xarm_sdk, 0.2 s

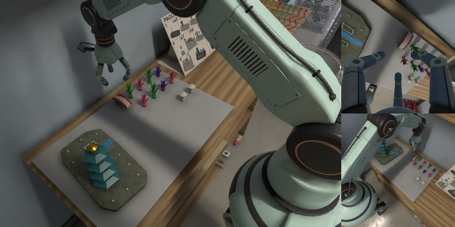R 647 -25 966, 6 -4 -100, 3 -100 4, 65, tips 0 -41 146, 35 20 147, -35 20 147. Base. Camera 73 374 1516, 40 -52 -75, -79 -61 0
arm.set_servo_cartesian([647.2, -25.1, 966.4, 177.8, -3.4, 2.1])
arm.set_gripper_position(391)
arm.move_thumb(0.0, -40.8, 146.4)
arm.move_index(35.4, 20.0, 146.7)
arm.move_middle(-35.1, 20.4, 146.8)
base.move(0.0, 0.0, 0.0)

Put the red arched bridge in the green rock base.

arm.set_servo_cartesian([673.2, -55.9, 916.4, 177.5, -4.5, -0.9])
arm.set_gripper_position(392)
arm.move_thumb(0.0, -41.1, 146.2)
arm.move_index(35.4, 20.0, 146.6)
arm.move_middle(-35.3, 20.4, 146.7)
